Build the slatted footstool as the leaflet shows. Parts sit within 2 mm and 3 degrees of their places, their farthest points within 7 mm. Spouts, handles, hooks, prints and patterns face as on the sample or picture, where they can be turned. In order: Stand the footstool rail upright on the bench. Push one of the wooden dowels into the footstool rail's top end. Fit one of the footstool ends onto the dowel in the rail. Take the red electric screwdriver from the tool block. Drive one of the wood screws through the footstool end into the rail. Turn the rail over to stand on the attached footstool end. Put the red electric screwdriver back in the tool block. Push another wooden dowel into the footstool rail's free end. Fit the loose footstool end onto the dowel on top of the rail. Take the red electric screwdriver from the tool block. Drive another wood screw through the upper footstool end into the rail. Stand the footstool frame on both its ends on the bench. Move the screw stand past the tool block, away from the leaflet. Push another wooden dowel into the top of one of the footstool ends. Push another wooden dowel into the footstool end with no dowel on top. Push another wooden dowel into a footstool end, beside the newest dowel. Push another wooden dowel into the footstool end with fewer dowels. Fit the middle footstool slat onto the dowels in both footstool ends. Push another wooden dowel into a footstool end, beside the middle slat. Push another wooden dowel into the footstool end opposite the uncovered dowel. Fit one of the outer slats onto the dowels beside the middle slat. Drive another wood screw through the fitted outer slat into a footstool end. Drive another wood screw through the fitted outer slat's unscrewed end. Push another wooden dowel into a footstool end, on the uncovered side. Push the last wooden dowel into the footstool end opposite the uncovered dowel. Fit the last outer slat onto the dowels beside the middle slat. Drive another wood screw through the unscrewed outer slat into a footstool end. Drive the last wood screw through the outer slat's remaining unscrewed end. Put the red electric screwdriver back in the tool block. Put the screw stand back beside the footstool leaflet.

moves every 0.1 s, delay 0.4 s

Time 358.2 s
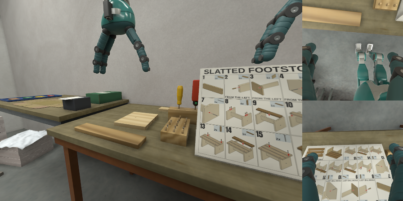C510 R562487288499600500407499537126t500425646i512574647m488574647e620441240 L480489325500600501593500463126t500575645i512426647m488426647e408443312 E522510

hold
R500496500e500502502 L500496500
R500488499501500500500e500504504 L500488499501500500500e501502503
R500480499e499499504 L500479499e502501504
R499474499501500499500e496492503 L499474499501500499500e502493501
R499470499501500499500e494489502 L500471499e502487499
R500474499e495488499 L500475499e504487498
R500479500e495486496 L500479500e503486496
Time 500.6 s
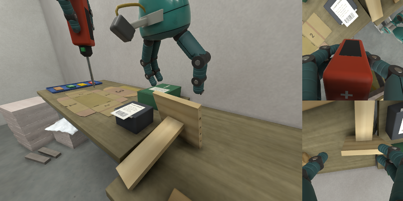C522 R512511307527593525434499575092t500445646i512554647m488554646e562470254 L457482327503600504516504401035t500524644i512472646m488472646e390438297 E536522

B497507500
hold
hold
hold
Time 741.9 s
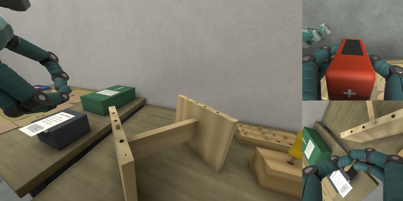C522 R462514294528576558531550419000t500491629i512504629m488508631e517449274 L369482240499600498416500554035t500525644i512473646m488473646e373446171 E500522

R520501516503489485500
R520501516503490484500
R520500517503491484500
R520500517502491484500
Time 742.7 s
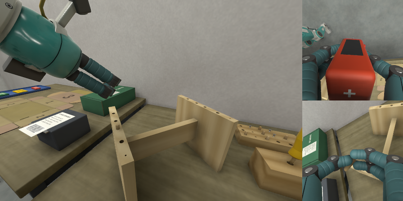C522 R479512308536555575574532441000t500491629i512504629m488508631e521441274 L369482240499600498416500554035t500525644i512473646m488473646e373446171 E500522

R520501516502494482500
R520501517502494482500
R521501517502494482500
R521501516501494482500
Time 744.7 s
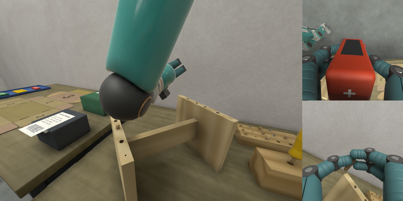C522 R515512339541500591573440467000t500491630i512504629m488507631e523445276 L369482240499600498416500554035t500525644i512473646m488473646e373446171 E500522

B490474500
B489471500
B489470500
B489472500
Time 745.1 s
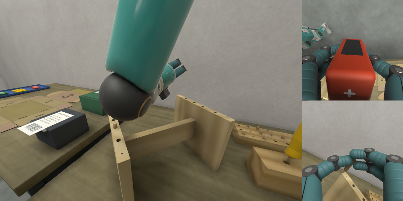C522 R515513339541500591573440467000t500491630i512504629m488507631e523445276 L369483241499600497416501554035t500525644i512473646m488473646e373446171 E500522

B491476500
B493482500
B496490500
hold
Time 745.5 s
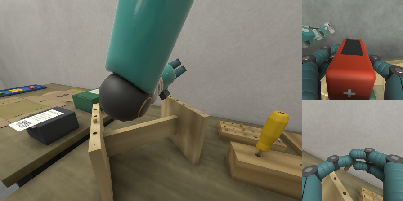C522 R515513339541500591573441467000t500491630i512504629m488507631e521445277 L369482240499600498416500554035t500525644i512473646m488473646e372446172 E500522

hold
hold
hold
hold
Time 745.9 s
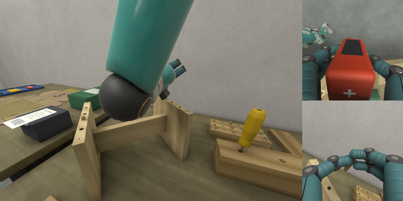C522 R515513339541500591574441467000t500491630i512504629m488507631e522445276 L369482240498600498416500554035t500525644i512473646m488473646e373446171 E500522

hold
hold
hold
R500507499
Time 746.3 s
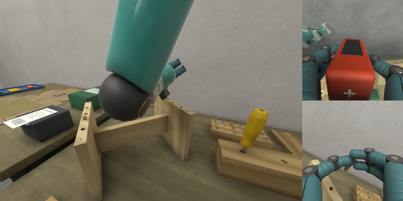C522 R515513339541500591573441467000t500491630i512504629m488507631e523445276 L369482240499600498416500554035t500525644i512473646m488473646e373446171 E500522

R500514499
R500517499500501499500
R499515499
R499510499
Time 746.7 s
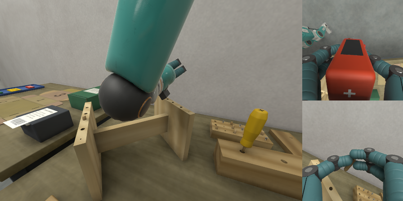C522 R515513339541500591573441467000t500491630i512504629m488507631e523445276 L369482240499600498416500554035t500525644i512473646m488473646e373446171 E500522

hold
hold
hold
R500502500499500500500
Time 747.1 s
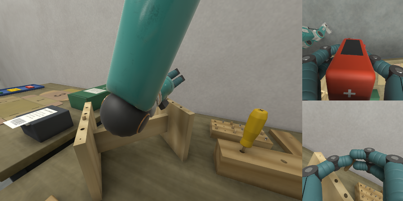C522 R515519338542500591573440467000t500491630i512504629m488507631e522451277 L369482240499600497416500554035t500525644i512473646m488473646e373446171 E500522

R500505500499500499500
R500507500499500498500
R499509500498500497500
R499509500498500497500
R499509500499499497500
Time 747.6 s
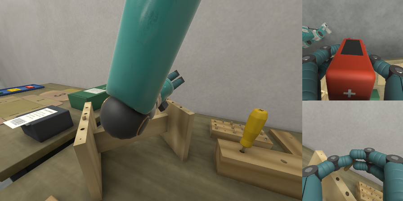C522 R515520338542500591573440467000t500491630i512504629m488507631e521452277 L369482240499600498416500554035t500525644i512473646m488473646e373446171 E500522

R499508500
R500506500
hold
hold
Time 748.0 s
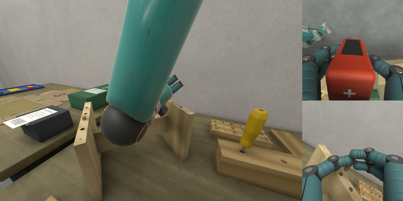C522 R514524338541501591570436469000t500491630i512504629m488507631e520455277 L369482240499600498416500554035t500525644i512473646m488473646e373446171 E500522

R500500500
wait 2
R500501500499501499500
R500502500
R500503500
R500502501
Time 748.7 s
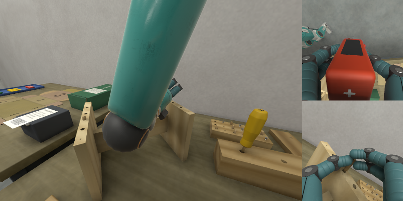C522 R514526338541500591570435469000t500491630i512504629m488507631e520457277 L369482240499600498416500554035t500525644i512473646m488473646e373446171 E500522

R500502501
hold
hold
hold
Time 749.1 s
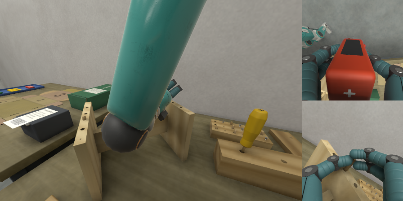C522 R514527338542501591569434469000t500491630i512504629m488507631e520458277 L369482240499600498416500554035t500525644i512473646m488473646e373446171 E500522

R500501499501499500500
hold
R500502499
hold
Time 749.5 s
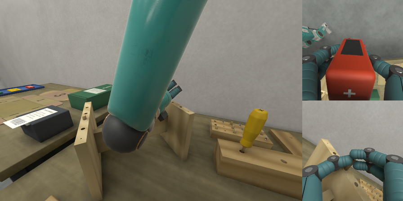C522 R514527339542501591569434469000t500491629i512504629m488507631e520459277 L369482240499600498416500554035t500525644i512473646m488473646e373446171 E500522

hold
R500501500
hold
hold
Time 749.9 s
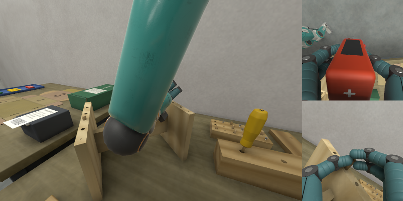C522 R514528338541500591569435469000t500491630i512504629m488508631e520459277 L369482240499600498416500554035t500525644i512473646m488473646e373446171 E500522

R500501499
R500502499
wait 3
Rt500501500m500497498
Rt500500499m500499500
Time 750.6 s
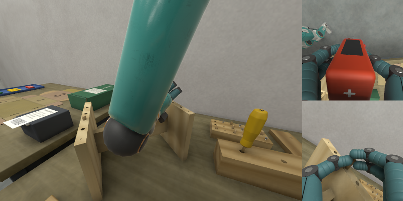C522 R514528338541500591569435469000t500491630i512504629m488508631e520460277 L369482240499600498416500554035t500525644i512473646m488473646e373446171 E500522

Rt500498500i500502500m500502500
Rt500497500i500503500m500503500
Rt500496500i500505500m500504500
Rt500493500i500510501m500507500
Ri500509501
Ri500507501
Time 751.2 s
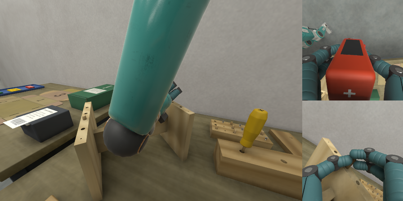C522 R514529338541500591569435469000t500490630i512504629m488508631e520460277 L369482240499600497416500554035t500525644i512473646m488473646e373446171 E500522

Rt500499500i500504501
hold
hold
hold
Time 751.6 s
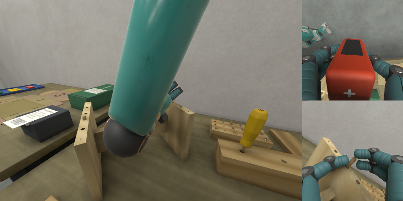C522 R514529338541500591569435469012t500484630i512512630m488514631e519460277 L369482240499600498416500554035t500525644i512473646m488473646e373446171 E500522

R499497497
R497494493
R496489490
R495486489
R495483490
R496482491
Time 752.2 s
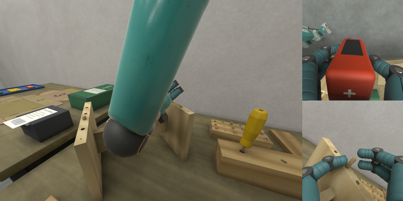C522 R514528338541500591569435469015t500483630i512516630m488516631e519459277 L369482240499600498416500554035t500525644i512473646m488473646e373446171 E500522

R496482491
R497483491
R497486493
R498489495
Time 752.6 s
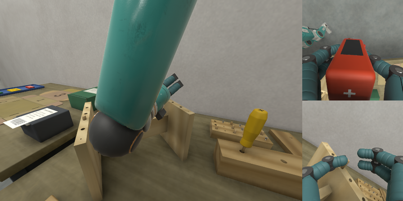C522 R512522333541500591569435469015t500483630i512516630m488516631e518454276 L369482240499600498416500554035t500525644i512473646m488473646e373446171 E500522

R499494497
hold
hold
R500500501
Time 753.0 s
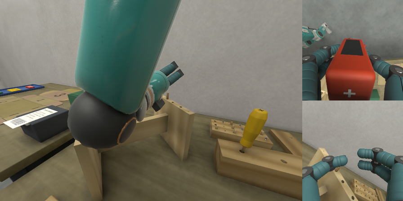C522 R510515330541500591569434469015t500483630i512516630m488516631e518447274 L369482240499600498416500554035t500525644i512473646m488473646e373446171 E500522

Rt500493506i500507506m500507506
Rt500476516i500525516m500524516
Rt500456517i500540517m500540517
Rt500453510i500546510m500546510
Rt500466502
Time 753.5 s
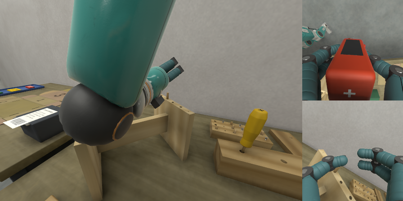C522 R510513329541500591569434469015t500483630i512516630m488516631e518446273 L369482240499600497416500554035t500525644i512473646m488473646e373446171 E500522

Rt500480497i500522498m500522497
Rt500491498
hold
R500500500500500501500t500504500i500496500m500496500
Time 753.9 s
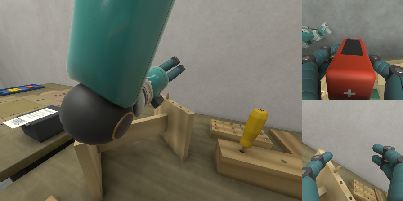C522 R510513329541500591569434469090t500445648i512552649m488552649e518446273 L369482240499600498416500554035t500525644i512473646m488473646e373446171 E500522

R500500500499500504500t500512500i500488500m500488500
R501500500498501509500t500512500m500488500
R501499500498502513500t500510499i500490499m500489499
R500499501497502516500t500507500i500490500m500489500
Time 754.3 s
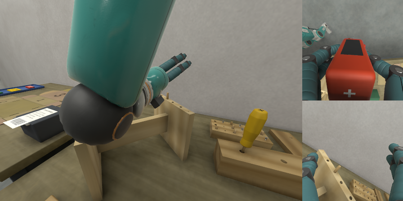C522 R510514329541500591569434469126t500425646i512574647m488573647e518446273 L369482240499600498416500554035t500525644i512473646m488473646e373446171 E500522

R501499501497502518500t500506500i500489500m500488500
R501498501497502518500t500505500i500488500m500488500
R501499501497503518500t500506500i500489500m500488500 Lt500456474i500540481
R501499501497503518500t500507500i500489500m500488500
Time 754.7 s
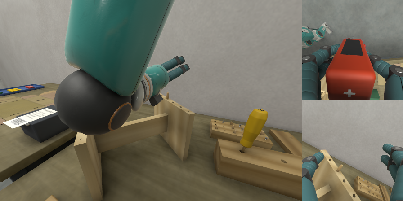C522 R510514329542507591576443469106t500438646i512561647m488560647e521443275 L369482240499600498416500554035t500525644i512473646m488473646e373446171 E500522

R501499501496504518500t500508500i500488500m500488500
R501499501496504518500t500509500i500488500m500488500
R501499500496505517500t500509500i500488500m500488500
R501499501496506516500t500509500i500488500m500488500
